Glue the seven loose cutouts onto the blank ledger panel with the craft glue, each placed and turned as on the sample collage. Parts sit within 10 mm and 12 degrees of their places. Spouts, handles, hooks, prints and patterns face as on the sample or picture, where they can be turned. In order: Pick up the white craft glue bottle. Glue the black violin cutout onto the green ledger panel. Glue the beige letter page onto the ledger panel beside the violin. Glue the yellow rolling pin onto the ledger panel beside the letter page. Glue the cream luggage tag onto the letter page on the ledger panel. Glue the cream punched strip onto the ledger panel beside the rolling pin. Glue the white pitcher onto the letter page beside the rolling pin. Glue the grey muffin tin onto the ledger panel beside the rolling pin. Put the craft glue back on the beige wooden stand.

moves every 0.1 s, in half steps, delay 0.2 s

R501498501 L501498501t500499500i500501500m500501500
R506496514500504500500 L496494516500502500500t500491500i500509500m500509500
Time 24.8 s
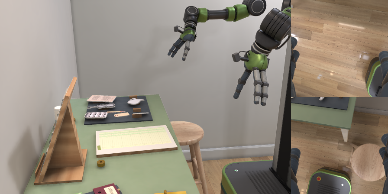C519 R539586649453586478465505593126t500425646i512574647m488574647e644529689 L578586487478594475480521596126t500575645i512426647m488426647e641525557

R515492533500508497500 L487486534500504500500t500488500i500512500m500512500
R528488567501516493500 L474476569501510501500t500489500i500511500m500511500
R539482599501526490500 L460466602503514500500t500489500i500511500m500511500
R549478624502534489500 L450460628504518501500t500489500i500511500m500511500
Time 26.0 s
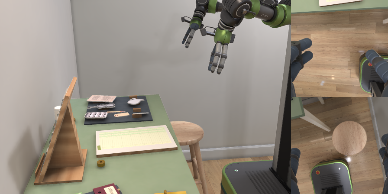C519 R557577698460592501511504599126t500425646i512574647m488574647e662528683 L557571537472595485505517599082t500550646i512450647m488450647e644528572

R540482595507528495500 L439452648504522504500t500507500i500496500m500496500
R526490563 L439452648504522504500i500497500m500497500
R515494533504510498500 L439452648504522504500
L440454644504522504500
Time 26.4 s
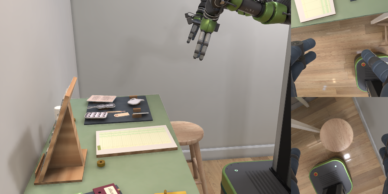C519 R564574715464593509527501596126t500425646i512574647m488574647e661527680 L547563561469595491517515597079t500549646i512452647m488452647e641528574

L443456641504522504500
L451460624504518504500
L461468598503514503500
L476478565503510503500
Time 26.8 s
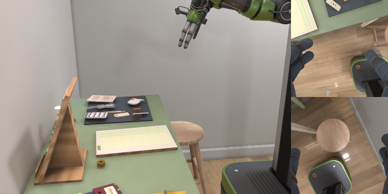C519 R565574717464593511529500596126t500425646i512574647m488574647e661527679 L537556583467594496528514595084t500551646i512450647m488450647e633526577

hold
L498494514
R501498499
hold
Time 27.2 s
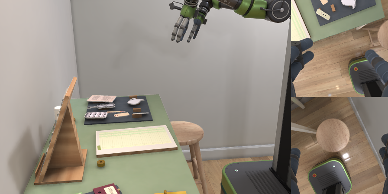C519 R565574717464593511529500596126t500425646i512574647m488574647e661527679 L534554592466594498531513594084t500551646i512450647m488450647e630526578

hold
hold
hold
L504498498
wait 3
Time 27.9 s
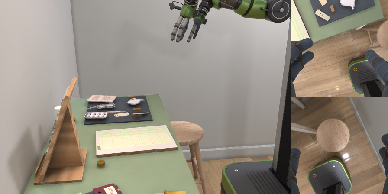C519 R565574717464593511529500596126t500425646i512574647m488574647e661527679 L534554592466594499532513594084t500551646i512450647m488450647e630526578

hold
B500504500
B500516500
B500531500
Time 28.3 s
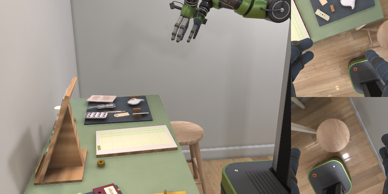C519 R565574716464593511529500596126t500425646i512574647m488574647e661527679 L534553592466594499532513594084t500551646i512450647m488450647e630526578

B500543499
B500551499
B500554500
B500551500
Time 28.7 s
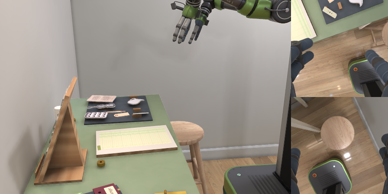C519 R566574699464593511529500596126t500425646i512574647m488574647e663527662 L535553575466594498532513594084t500551646i512450647m488450647e631526560

B500543499
B500531499
R501504514497500500500 B500515500
B502504500
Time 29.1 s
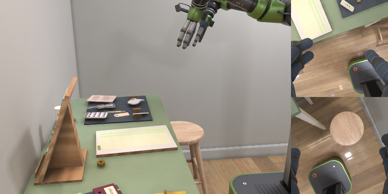C519 R568573678464593512529499596126t500425646i512574647m488574647e664527642 L537554553466594499532512594084t500551646i512450647m488450647e632526541

B507502501
B514506502
B521511502
B528516503
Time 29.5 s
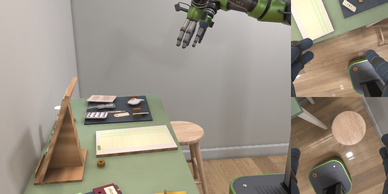C519 R566574679464593510529501596126t500425646i512574647m488574647e662528641 L536553554465594498532513594084t500551646i512450647m488450647e631526540

B534520504
B539522504
B544524504
B549526505
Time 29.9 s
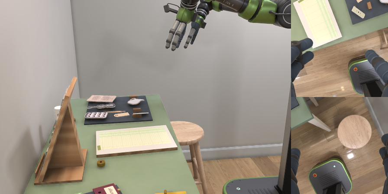C519 R550573666464593510528500596126t500425646i512574647m488574647e647527631 L521554541466594498531513594084t500551646i512450647m488450647e616526529

B552528506
B555530506
B557531506
B559532506
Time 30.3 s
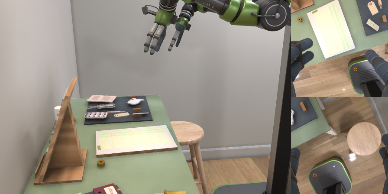C519 R530574654464593509526500596126t500425646i512574647m488574647e630528621 L503553528466594497529513595084t500551646i512450647m488450647e601526519

R503498497 B559533506
B559533506
B558531506
B556530506
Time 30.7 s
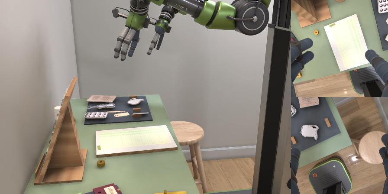C519 R504574634464593509525500597126t500425646i512574647m488574647e605528604 L479554508466594497528513595084t500551646i512450647m488450647e578526501

B552529506
B549527505
B545524505
B541522504
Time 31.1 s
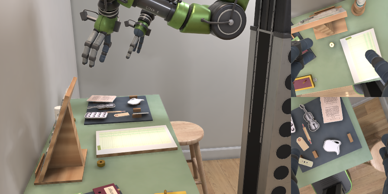C519 R480574617464593508523500597126t500425646i512574647m488574647e582527587 L457554490466594497526513596084t500551646i512450647m488450647e557526484

B535519504
B529516503
B522512502
B516509501
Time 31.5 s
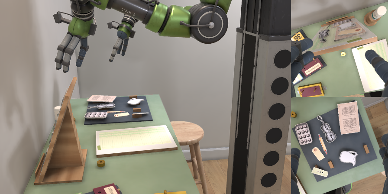C519 R464574603464593508522500598126t500425646i512574647m488574647e565527575 L442554477466594496525513596084t500551646i512450647m488450647e541526472

B509505501
hold
hold
L502494513499512507500t500498500i500502500m500502500
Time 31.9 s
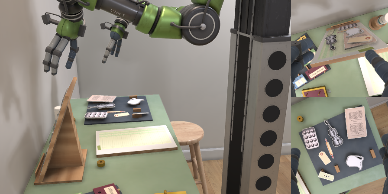C519 R458574599464593508521500598126t500425646i512574647m488574647e558527569 L437554472466594496524513596084t500551646i512450647m488450647e534526466

L497494521496524513500t500495500i500505500m500505500
L491492533492542523500
L486488544490556532500t500495500i500505500m500505500
L488486554484566537500t500498500i500501500m500501500
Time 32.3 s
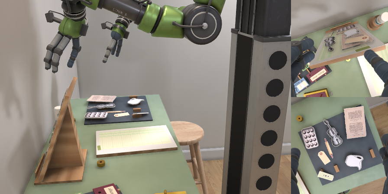C519 R458574600463593508521500598126t500425646i512574647m488574647e557527570 L437553475460592498534516593077t500548646i512453647m488453647e535526467

L490484561479572540500t500493500i500506500m500506500
L491488568470572541500t500497500i500502500m500502500
L491492571463572537500t500491499i500507499m500507499
L493498572456572533500t500502500i500499500m500499500
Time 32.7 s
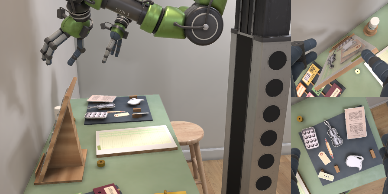C519 R458574599463593508521500598126t500425646i512574647m488574647e557527570 L434550485442581508560536572067t500542646i512458647m488458647e538527469

L493500572449570529500
L494504574444568525500
L494508574440568521500t500502500
L496514572440568515500
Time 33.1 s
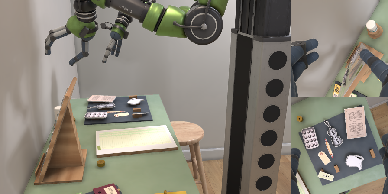C519 R458574599463593508521500598126t500425646i512574647m488574647e557527570 L432550496433573512572561531069t500544646i512457647m488457647e538527472

L497518571437566510500
L496524567436566504500
L497530562435566500500
L495538558437568494500
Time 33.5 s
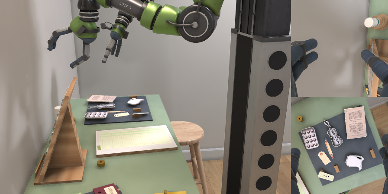C519 R458574599463593508521500598126t500425646i512574647m488574647e557527570 L431553507432572512571569487070t500544646i512457647m488457647e536526476

L496542554439568490500
L495546547440568485500
L495550541441570484500
L493556534447572484500
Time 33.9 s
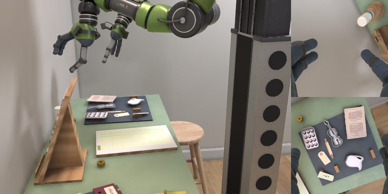C519 R458574599463593508521500598126t500425646i512574647m488574647e557527570 L430560517440579510556551435070t500544646i512457647m488457647e529523484

L491560524450574484500
L488568510454578482500
L487574496458580483500
L484578485464580483500
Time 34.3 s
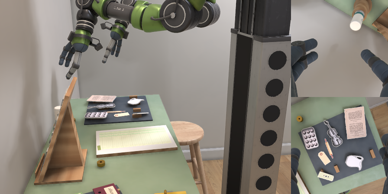C519 R458574600463593508521500598126t500425646i512574647m488574647e557527570 L428570522452587508526523406070t500544646i512457647m488457647e525520489

L484576479468576484500
L486564479475564488500
L491548483481548491500
L495528490490530496500
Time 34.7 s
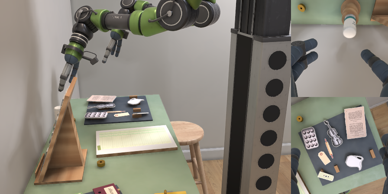C519 R458574599463593508521500598126t500425646i512574647m488574647e557527570 L426582520463592509490505401070t500544646i512457647m488457647e523520490

L500514494
hold
hold
L501498499500500500500
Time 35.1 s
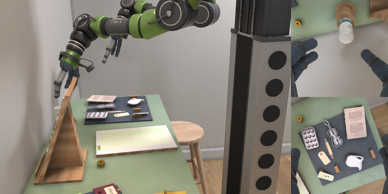C519 R458574600463593508521500598126t500425646i512574647m488574647e557527570 L425587519467594509473500404070t500544646i512457647m488457647e523520489

L501498499
L498508496t500492500i500508500m500508500
L494524492t500498500i500501500m500501500
L490546488500498500500t500493499i500506499m500506499
L485564484t500495500i500505500m500505500
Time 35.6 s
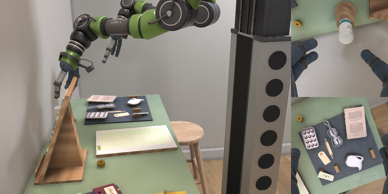C519 R458574599463593508521500598126t500425646i512574647m488574647e557527570 L425587518467594509473500404068t500543646i512458647m488458647e523519489

L484576485
L485578489t500496500i500505500m500505500
L487568493t500496500i500503500m500503500
L490558496t500490498i500508499m500508499
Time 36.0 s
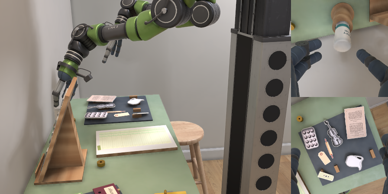C519 R458574599463593508521500598126t500425646i512574647m488574647e557527570 L422598516467594509473500404053t500536645i512465647m488465647e516516491

L496542499t500497500i500502500m500502500
L499524499t500501500
hold
hold
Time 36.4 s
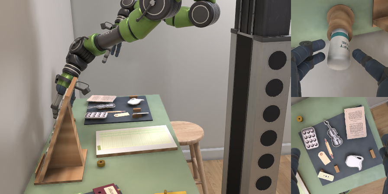C519 R458574599463593508521500598126t500425646i512574647m488574647e557527570 L420607516467594509473500404041t500529645i512470646m488470646e510512494

Li500499500m500499500
hold
hold
hold
L503498497
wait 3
Lt500497500i500504500m500504500
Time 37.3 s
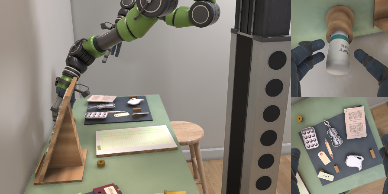C519 R458574599463593508521500598126t500425646i512574647m488574647e557527570 L420608516467594509473500404047t500532645i512468646m488468646e509510494

Lt500496500i500505500m500505500
Lt500496500
Lt500496500i500505500m500505500
Lt500496500i500504500m500504500
Lt500496500i500504500m500504500
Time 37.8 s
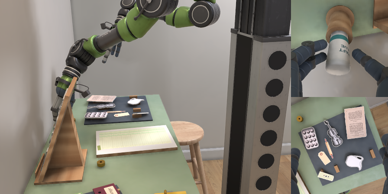C519 R458574600463593508521500598126t500425646i512574647m488574647e557527570 L420608516467594509473500404038t500528645i512473646m488473646e509510494

Lt500496500i500504500m500504500
Lt500496500i500504500m500504500
Lt500496500i500504500m500504500
Lt500501500i500505500m500499500
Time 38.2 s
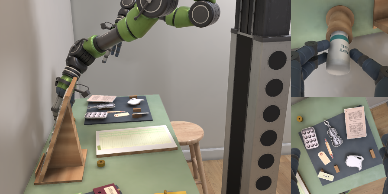C519 R458574600463593508521500598126t500425646i512574647m488574647e557527570 L420608516467594509473500404030t500524645i512477646m488477646e509510494

Lt500495499i500504499m500504499
L503498497t500489496i500507497m500508497
Lt500488496
Li500507498
Li500508498m500509498
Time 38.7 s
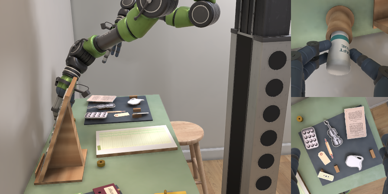C519 R458574599463593508521500598126t500425646i512574647m488574647e557527570 L420608516467594509473500404026t500522645i512479646m488479646e509511494

Lt500490497
Li500509498
hold
Lt500489497i500509497m500510497
R501506499501498499500t500508500i500492500m500492500 L501486499i500510497
R498518496501494496500t500512500i500488500m500488500 L501466499
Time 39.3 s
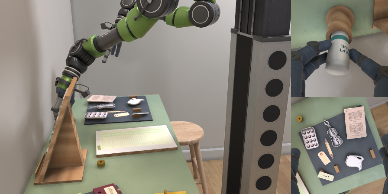C519 R458574600463593508521500598126t500425646i512574647m488574647e557527570 L420608516467594509473500404025t500522644i512479646m488479646e509511494

R495534493502490491500t500511500i500489500m500489500 L503442500t500488496m500511497
R493546493502488489500t500510499i500490499m500490499 L503422500
R490558493502484486500t500511500i500489500m500489500 L504412498t500487495i500511496m500512496
R487570491501480482500t500511500i500489500m500489500 L504406498t500485495i500512496
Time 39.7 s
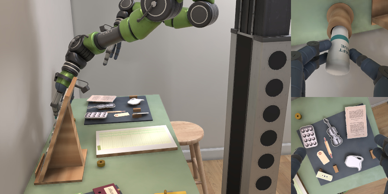C519 R458578599466594507518499598108t500437646i512562647m488562647e556528571 L420603516467594509473500404025t500522645i512480646m488479646e512513493

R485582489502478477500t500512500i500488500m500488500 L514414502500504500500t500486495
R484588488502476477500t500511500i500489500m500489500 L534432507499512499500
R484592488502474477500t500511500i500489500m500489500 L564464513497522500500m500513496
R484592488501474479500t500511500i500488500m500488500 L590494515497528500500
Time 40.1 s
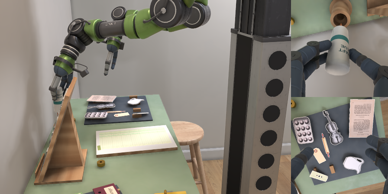C519 R455591598477597505505496600077t500452646i512547647m488547647e547529576 L421587516467594509471500404025t500521644i512480646m488479646e521519489

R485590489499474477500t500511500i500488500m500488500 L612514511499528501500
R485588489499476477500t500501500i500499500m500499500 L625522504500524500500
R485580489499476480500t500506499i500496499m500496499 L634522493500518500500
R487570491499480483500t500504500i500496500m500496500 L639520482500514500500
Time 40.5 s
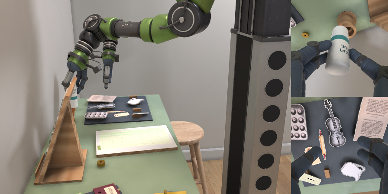C519 R453605596487599502492497600055t500463646i512535647m488535647e538529580 L435587518469594512459498409024t500521644i512481646m488479646e531524485

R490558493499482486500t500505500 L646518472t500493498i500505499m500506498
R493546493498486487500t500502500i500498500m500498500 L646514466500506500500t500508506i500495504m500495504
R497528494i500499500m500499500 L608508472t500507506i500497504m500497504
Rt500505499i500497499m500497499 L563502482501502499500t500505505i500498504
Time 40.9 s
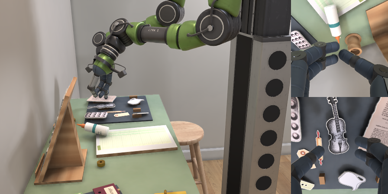C519 R450618595498600501479499598047t500467646i512532647m488532647e523527585 L460591515469594515452498412000t500508641i512491643m488491643e555529472

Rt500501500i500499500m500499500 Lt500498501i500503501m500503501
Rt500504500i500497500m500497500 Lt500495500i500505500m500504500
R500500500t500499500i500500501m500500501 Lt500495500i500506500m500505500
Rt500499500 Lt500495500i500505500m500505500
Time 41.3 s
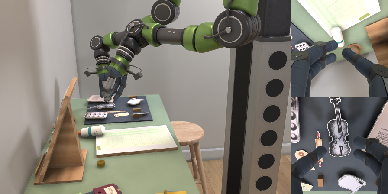C519 R450619594500600500478500597044t500469645i512530646m488530646e520526586 L468591513470594515451499413005t500512645i512490647m488489647e561529468

Ri500501500m500501500 Lt500495500i500504500m500505500
L503500500501496501500t500501500i500499500m500499500
L503502500504486501500t500511501i500489501m500489501
L501506501510470501500t500524501i500477501m500477501
